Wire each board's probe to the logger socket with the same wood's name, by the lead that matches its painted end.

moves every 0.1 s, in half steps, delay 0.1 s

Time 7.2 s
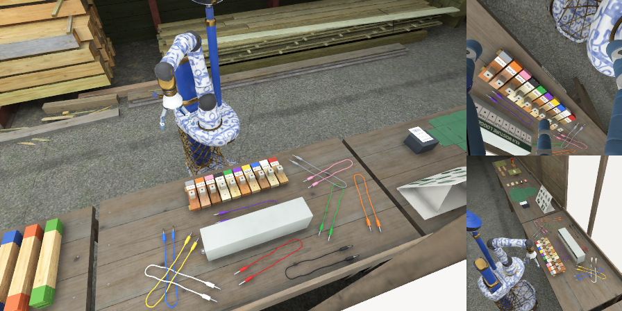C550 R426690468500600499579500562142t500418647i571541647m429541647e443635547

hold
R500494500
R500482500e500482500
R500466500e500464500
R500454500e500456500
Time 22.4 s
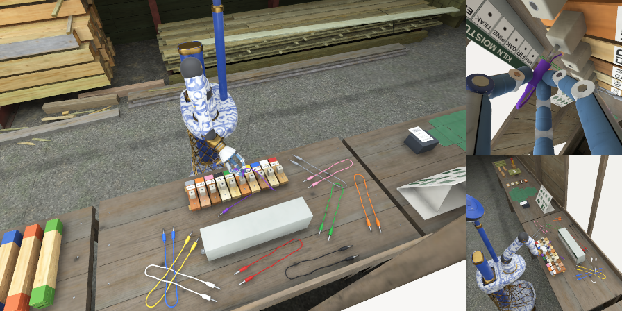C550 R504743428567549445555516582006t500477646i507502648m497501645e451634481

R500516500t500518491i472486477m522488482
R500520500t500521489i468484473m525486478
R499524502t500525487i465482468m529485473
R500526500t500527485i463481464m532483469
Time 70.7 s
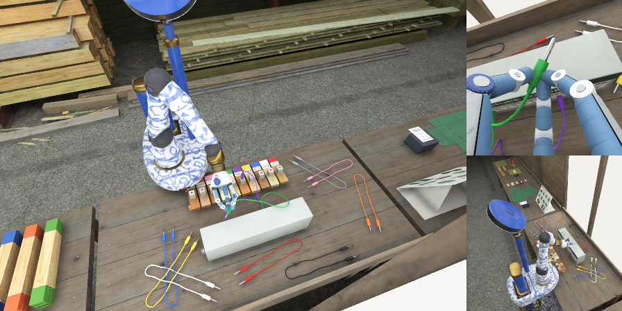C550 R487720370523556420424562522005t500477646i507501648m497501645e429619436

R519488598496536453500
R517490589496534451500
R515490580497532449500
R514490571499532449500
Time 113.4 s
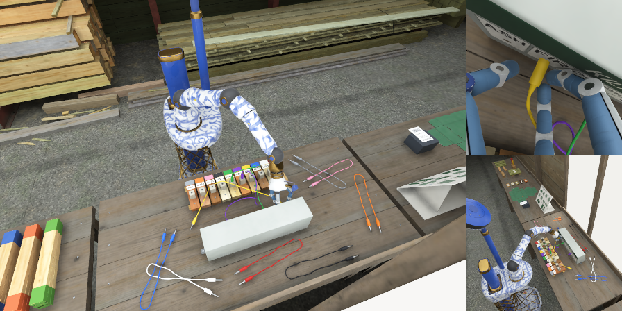C550 R548757389514586452404499471027t500459644i510506647m490506647e490667472

hold
hold
hold
hold
R487478509502502501500
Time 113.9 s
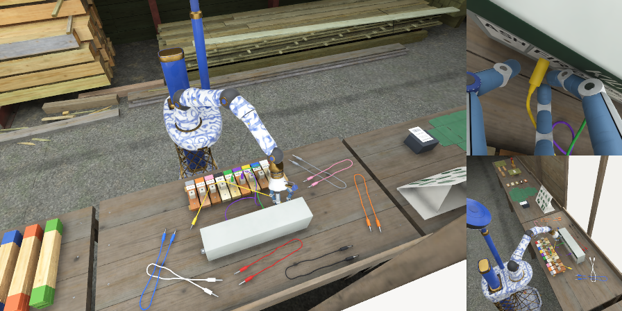C550 R548757389514586452404499471025t500461647i510506647m490506647e490667472

R470456516502504499500
R442446514504508499500
R415446504509514498500
R400456493513516500500
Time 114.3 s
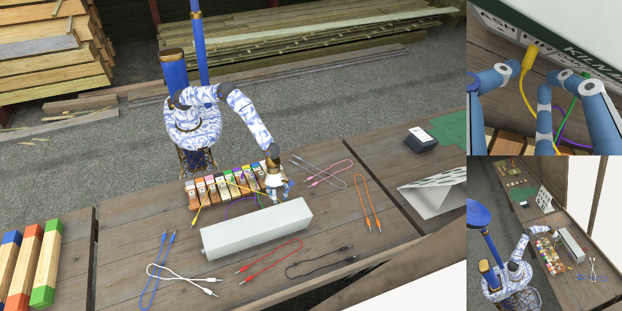C550 R541750391513587453404500474025t500461647i510506647m490506647e486657475

R391466486513516500500e438448483
R388476483513520500500e439458480
R387482480515524500500
R389488479516526501500
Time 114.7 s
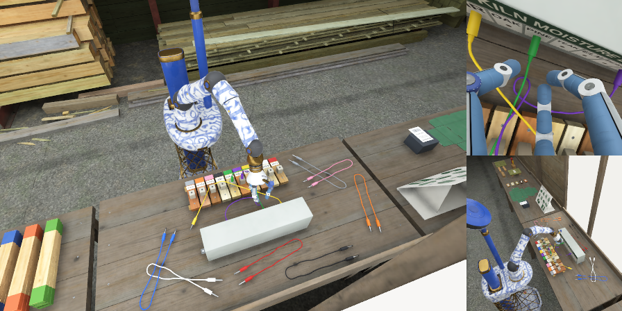C550 R518742389508591459401503486025t500461647i510506647m490506647e473645473

R389494479516528501500
R389498481516530501500
R389498481516532501500
R391502482516530503500
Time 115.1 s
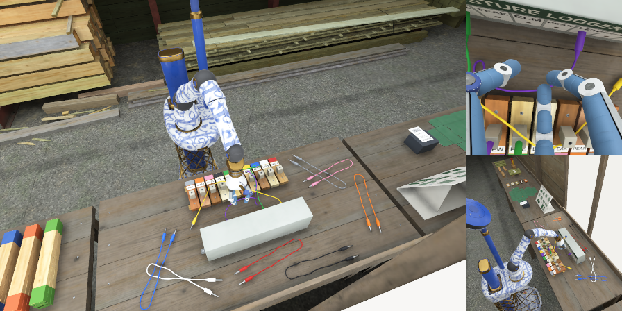C550 R493740385501595469400503507025t500461647i510506647m490506647e463641468

R391508482513526504500
R391518482511524503500
R393526482510520503500
R397532481508516502500
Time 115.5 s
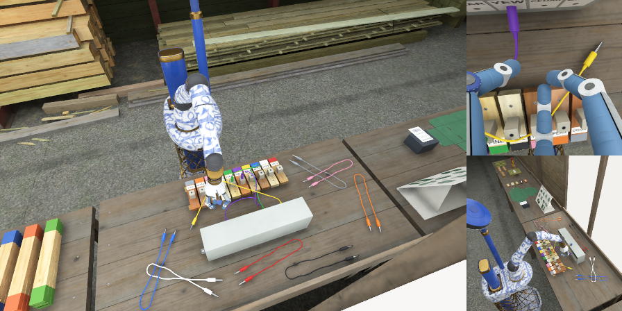C550 R466743380494598481405500530025t500461647i510506647m490506647e454643460

R399538482505514504500
R416540487503510503500
R438540490502506501500
R462536495
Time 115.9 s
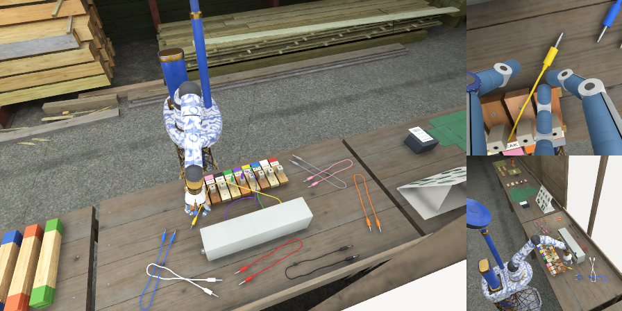C550 R446752376491598485408497538025t500461647i510506647m490506647e448647453

R482532499
R494518498
hold
hold
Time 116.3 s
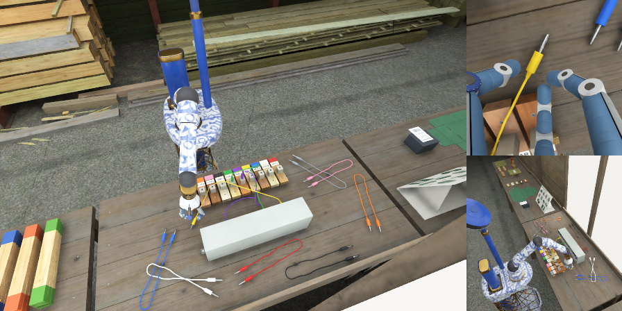C550 R442757376490598486408497539025t500461647i510506647m490506647e447649451

hold
Rt500507500
hold
hold
hold
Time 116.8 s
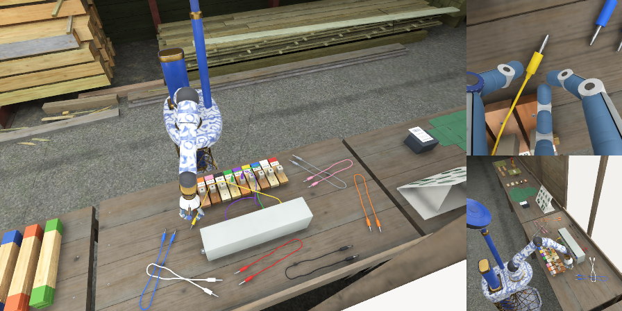C550 R442757376490598485408497539022t500466647i510506647m490506647e447649451

hold
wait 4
R499512498504500499500e489510488
R498524493507500498500
R496526493505500497500
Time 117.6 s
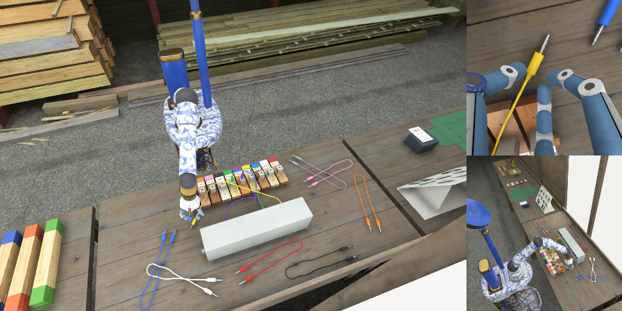C550 R442759375491599487408496539021t500468647i510506647m490506647e446650450

R501524498503500497500
R501518502
R499514502
hold
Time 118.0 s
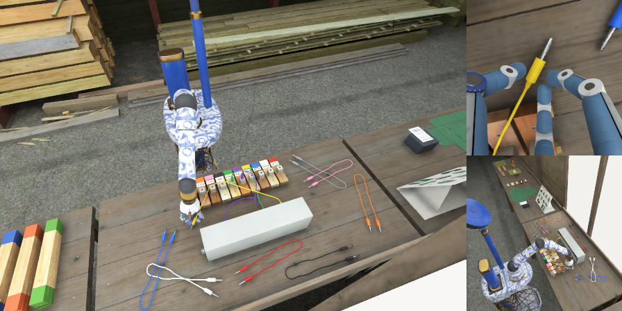C550 R442764375492599490408497539021t500468647i510506647m490506647e445654447

hold
hold
R501508502502500501500
R503516505
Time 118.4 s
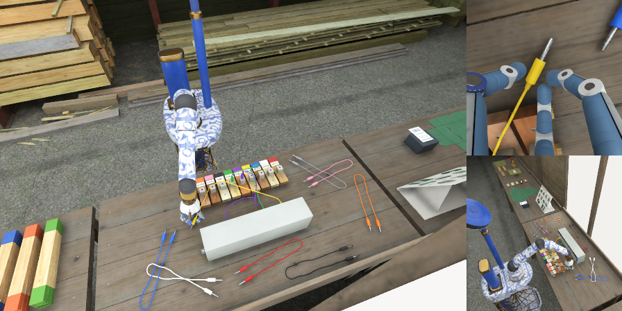C550 R442765375492599490408497539021t500468647i510506647m490506647e445654447

R503512503
hold
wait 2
R498502499t500506500i495497500m505497500
R498504501
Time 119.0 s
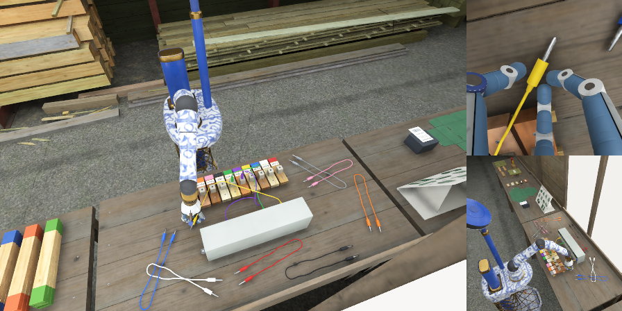C550 R443767376492599490408496539021t500468647i510506647m490506647e445656446

R499506502t500506500i495497500m505497500
R501506502t500506500i496498499m504498499
R501506502t500506500
Rt500501499
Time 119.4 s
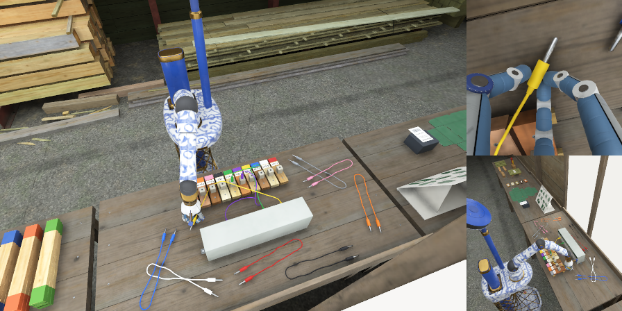C550 R443768376492599490408496539011t500475647i507503648m493503648e446656446

R500502500t500507497i488493493m512493493
Rt500515493i479488485m521488485
Rt500517493i477487483m523488483
Ri477488483m523488483
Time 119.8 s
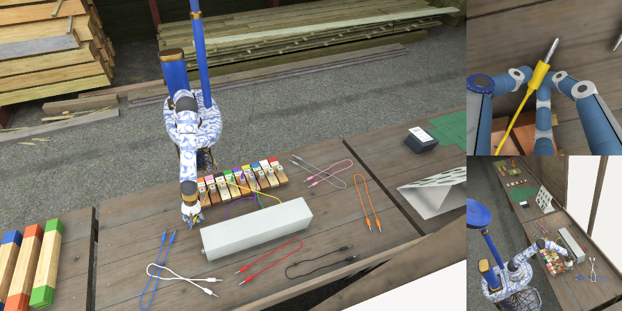C550 R443769376492599490408496539007t500477646i505502647m494502647e446656446

Rt500517492i477488482
Ri476487482m524488482
Rt500517492
Rt500518492i476487481m524487481
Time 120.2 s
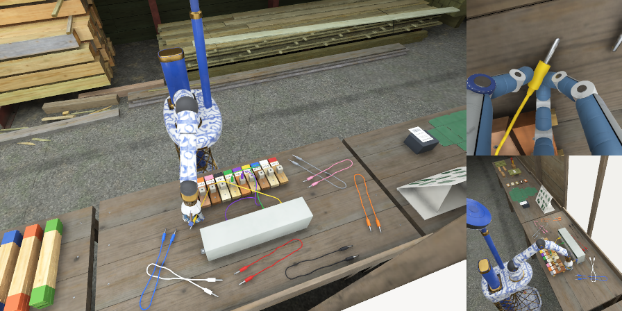C550 R443769376492599490408496539006t500478646i505502647m495502647e446656446

Ri475487481m525487481
Rt500518491i475486480m525487480
R502494501
R508472502
R515446505502498501500
R528416513503488509500
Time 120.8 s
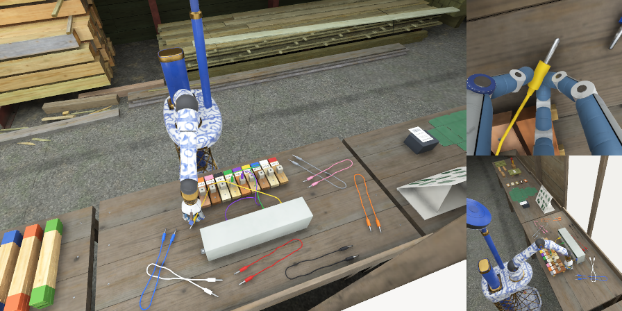C550 R444765376492599491408496539006t500478646i505502647m495502647e446655447

R535398521505478518500
R543392530506470523500
R546394535505468525500
R553396533506466527500
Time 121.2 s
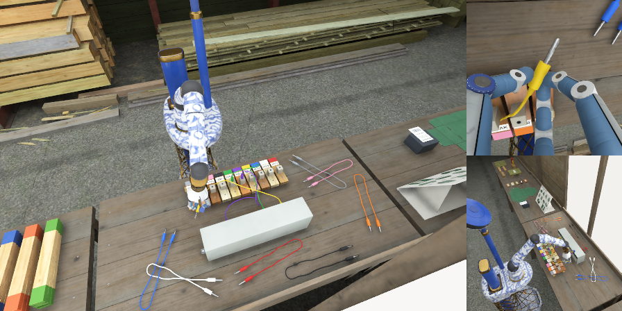C550 R452743382481598491404483521006t500478646i505502647m495502647e452645457

R561396527508464530500
R566400516508462530500
R572404503508460530500
R580408493507462531500
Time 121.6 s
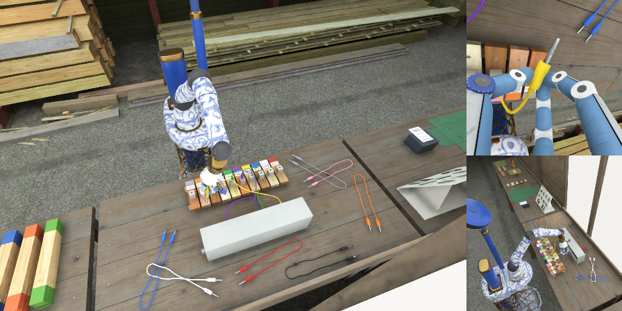C550 R464720387464592487407463494006t500478646i505502647m495502647e459639467

R584412484507462531500
R584420479509460532500
R582426477509456534500
R575438481508454536500
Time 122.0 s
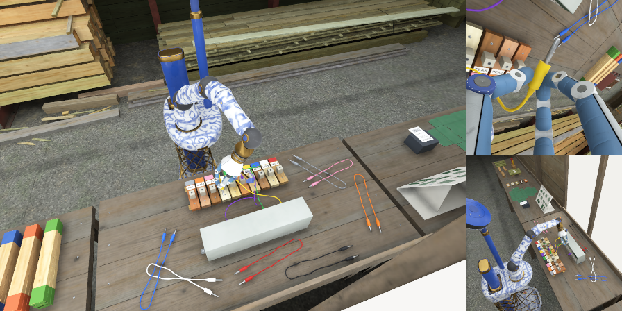C550 R482701383449583479424445465006t500478646i505502647m495502647e469647466

R562454488508454536500
R548470494508454536500
R539484501507454538500
R533496508505452537500
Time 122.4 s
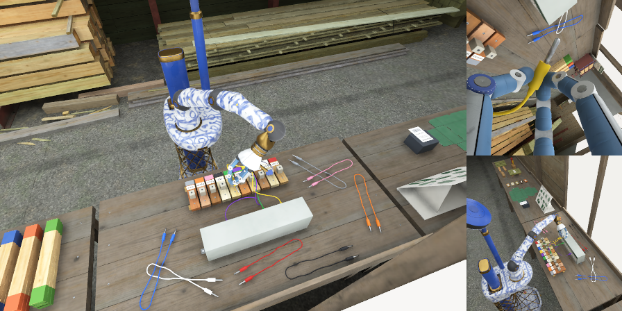C550 R494692381438570463458431441006t500478646i505502647m495502647e479660463

R530506511506452535500
R537510517509454534500
R548514521509454534500
R561518525509454534500
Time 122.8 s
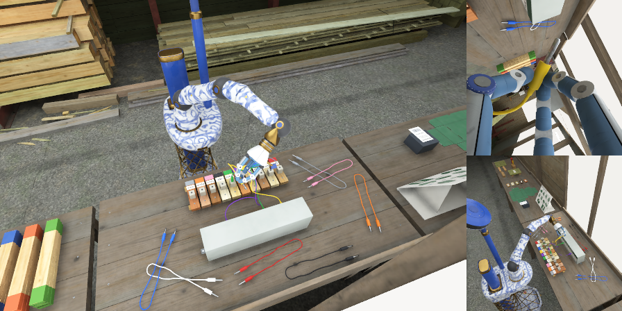C550 R502693383438555444501429429006t500478646i505502647m495502647e483654474

R570520532509454534500
R577524536509454534500
R579526543507454533500e517496541
R567528556507454533500
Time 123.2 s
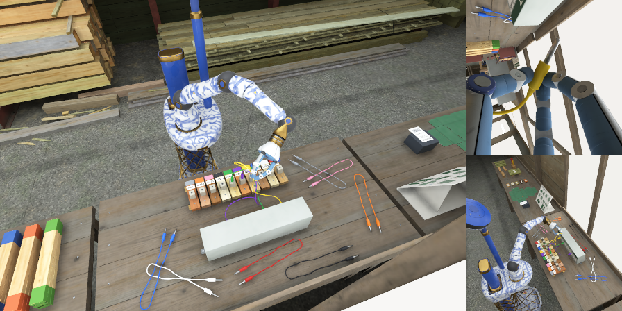C550 R518697390448544427543439433006t500478646i505502647m495502647e488653484

R547528566509454534500
R523528584509454534500
R500528596509454534500
R476526606509456532500
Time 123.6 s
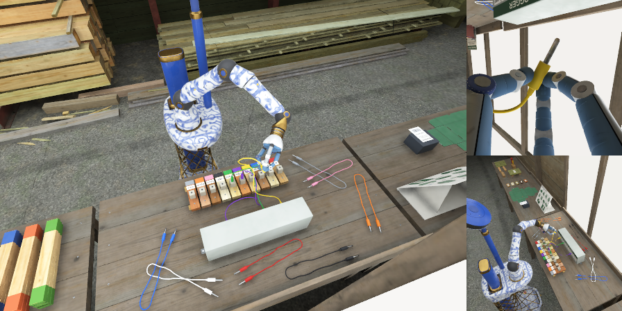C550 R527704406466536413578458453006t500478646i505502647m495502647e488646497

R461526609509460532500
R457526602509460534500
R460526590509458534500
R469530568509458534500
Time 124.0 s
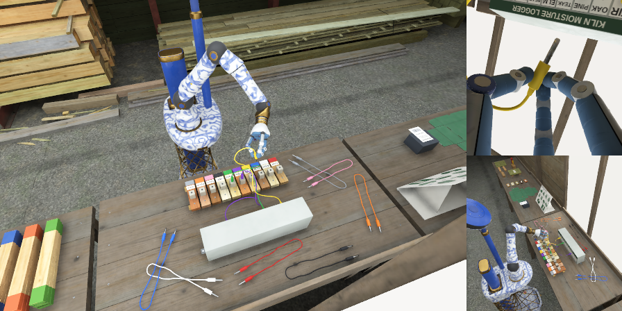C550 R520709428488535407597483481006t500478646i505502647m495502647e476632511

R477540541507462531500
R491572510504478520500
R503598484
R508598473502500501500
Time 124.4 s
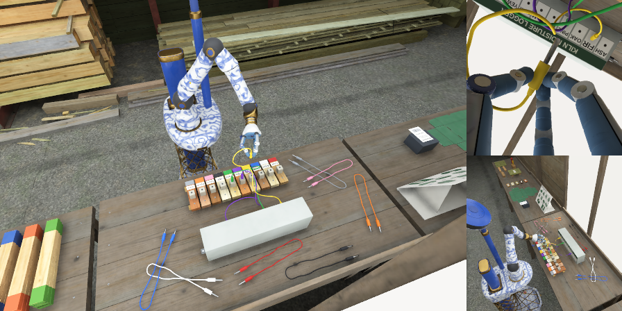C550 R517722435503537407600501504006t500478646i505502647m495502647e473629514

R506580475
R503556482
R502538488
R502518494
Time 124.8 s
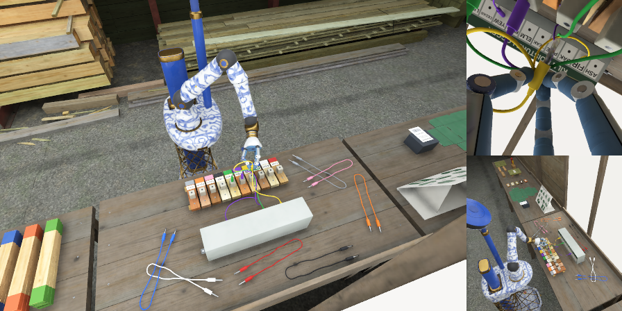C550 R518739430503538407600501504006t500478646i505502647m495502647e488643510

R501504498
hold
hold
R498504499
R500510500
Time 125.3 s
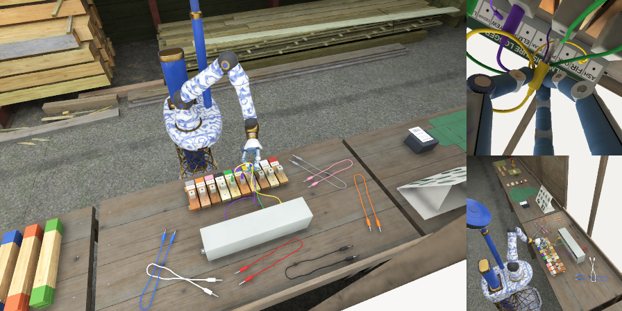C550 R519739430503538408600501504006t500478646i505502647m495502647e488643510

R511508503
R523502507
R529502509
R527502508
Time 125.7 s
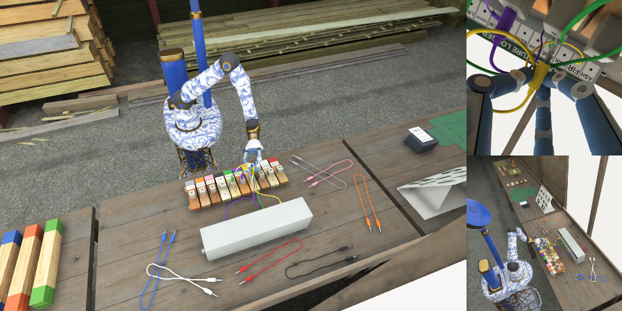C550 R521741431503538408600501504006t500478646i505502647m495502647e489645510

R517504505
R504504501
R492494498
R481484494
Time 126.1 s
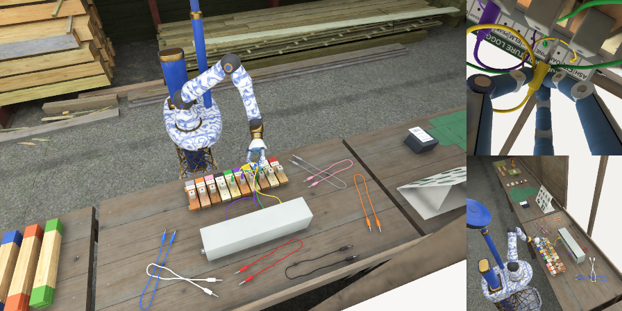C550 R525742432503538408600501504006t500478646i505502647m495502647e491647510

R471486491
R469494491
R481498494
hold
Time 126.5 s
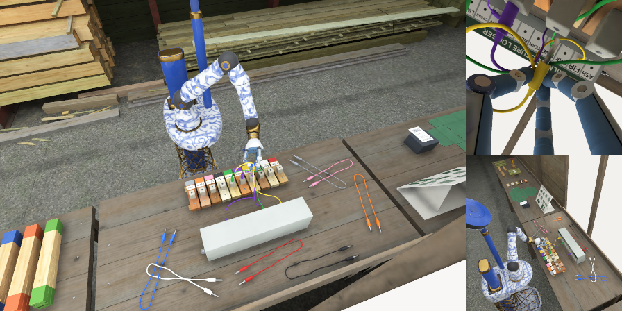C550 R519740430503538408600501504006t500478646i505502647m495502647e488643510

hold
hold
hold
R498502499
R498506499
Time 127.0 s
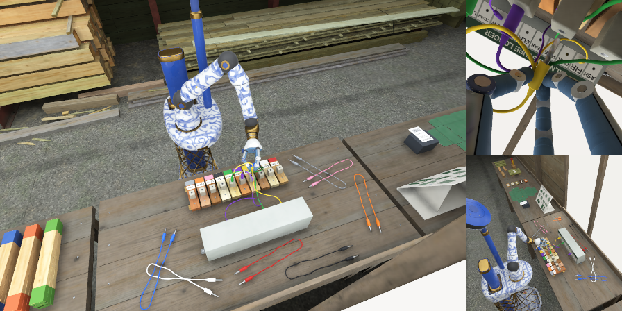C550 R519739430503538408600501504006t500478646i505502647m495502647e488643510

R500510500
R500512500
R500512500
R500508500
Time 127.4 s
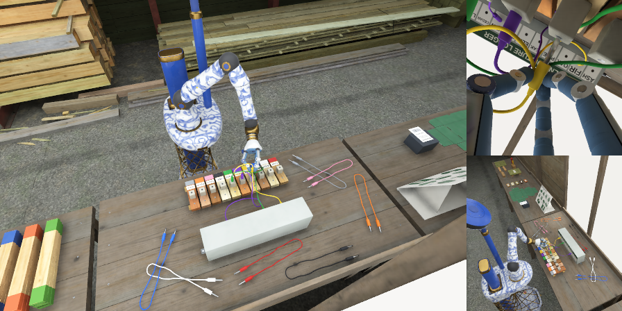C550 R519742430503538408600501504006t500478646i505502647m495502647e489645509

R500506500
hold
Rm526487480
hold
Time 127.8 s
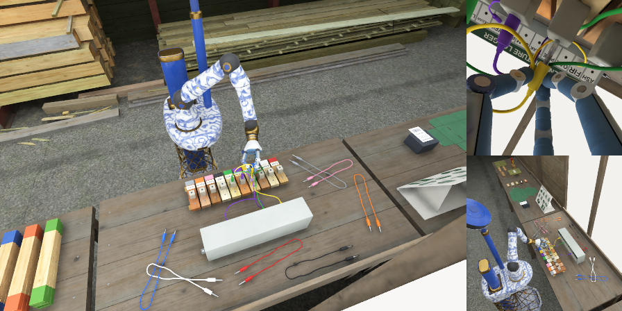C550 R519742430503538407600501504006t500478646i504502647m494501647e490645509

hold
R500496500
R500490500
R500492500
hold
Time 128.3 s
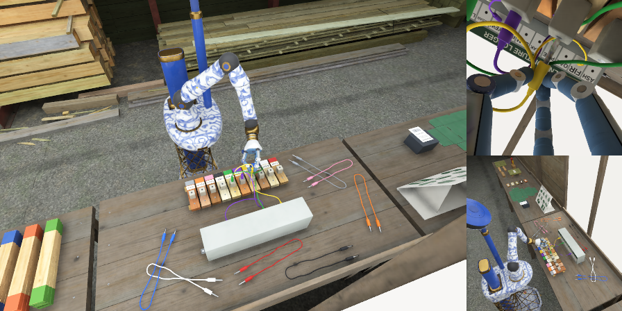C550 R519741430503538408600501504006t500478646i505502647m494502647e489644509

R500498500
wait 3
R501500496
R504500495498500499500
R502504494
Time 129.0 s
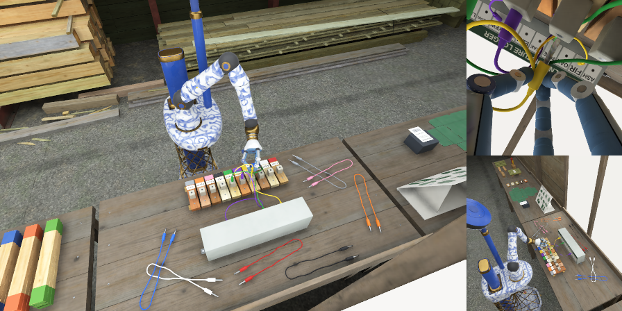C550 R519741430503538408600501504006t500478646i505502647m494502647e489644509

R501508498
R500508500
R500506500
R500504500
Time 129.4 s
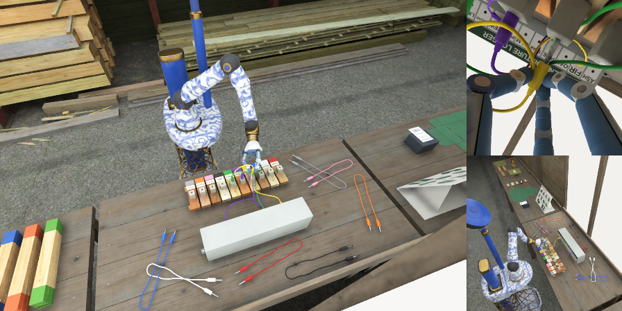C550 R519742429503537407600501504006t500478646i505502647m494502647e490646509

hold
hold
hold
R500508500t500527485i467482468m534482468
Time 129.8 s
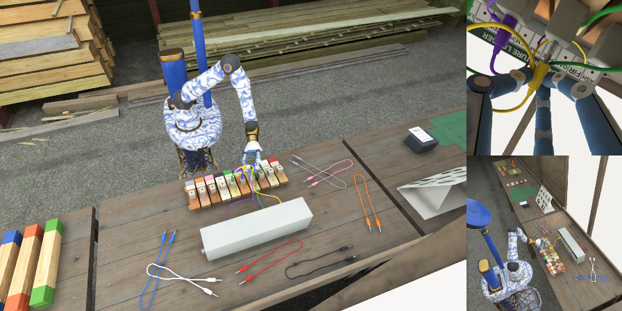C550 R519743429503537407600501504006t500478646i505502647m495502647e490646509

R500518500t500531482i463480461m538480461
R500520500t500531481i462479460m538480460
R500522500
R502528499
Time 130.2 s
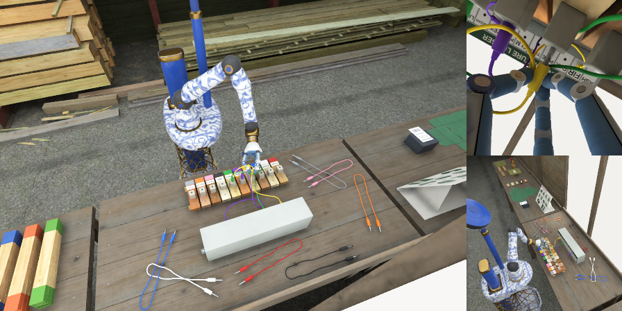C550 R519745429503536407600501503005t500479645i503502646m494501647e492648509

R502530499
R503530497
R503528497
hold
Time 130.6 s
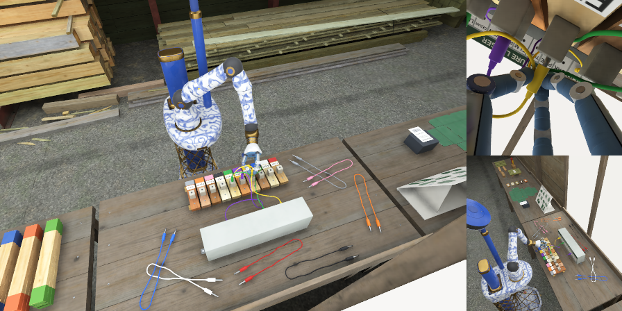C550 R519748430503536407600501503004t500479645i502501646m493500647e494651509

hold
hold
hold
R501514496
R500516500
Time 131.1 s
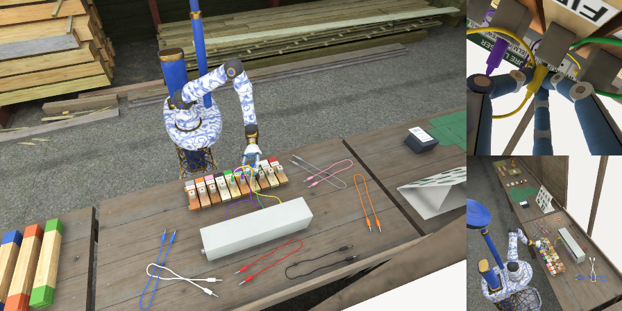C550 R519749430503536407600501503004t500479645i502501646m493500647e494652508

R500516500
R501514498
hold
hold
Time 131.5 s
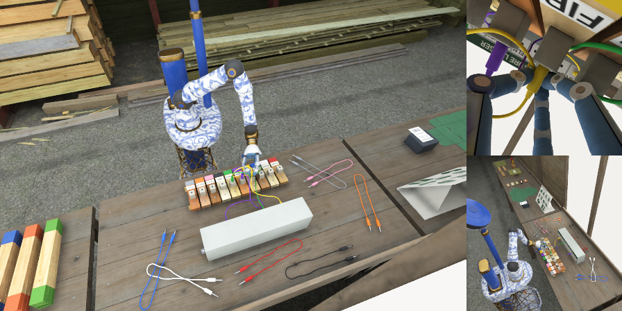C550 R518750430503536407600501504004t500479645i502502646m493500647e495652508

R502506499
R502500501
R502500501
Ri465480461
